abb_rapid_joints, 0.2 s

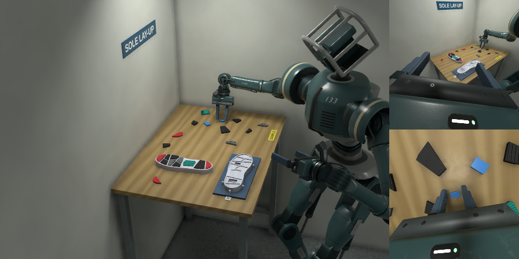R joints -36 51 59 75 -105 95 -89, 191 -662 27, 22 23 -95, 70 -72 0, 35. L joints 23 46 5 109 -55 75 -65, 427 207 341, 18 -98 -7, -94 -15 -31, 110. Torso joints 409. Base. Camera 1263 1256 1179, -37 -79 -49, -89 45 -4
T_ROB_R: MoveAbsJ [-35.9,50.6,58.6,74.9,-105.2,95.3,-89.2], vmax, fine, tool0;
T_ROB_R: g_MoveTo 34.6;
T_ROB_L: MoveAbsJ [23.3,45.6,4.7,109.3,-55.2,74.6,-65.2], vmax, fine, tool0;
T_ROB_L: g_MoveTo 110.0;
Set_torso [409.2];
Set_base [0.0,0.0,0.0];

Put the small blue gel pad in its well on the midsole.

T_ROB_R: MoveAbsJ [-35.6,50.4,57.6,74.2,-105.4,94.4,-89.6], vmax, fine, tool0;
Set_base [0.0,0.2,0.0];
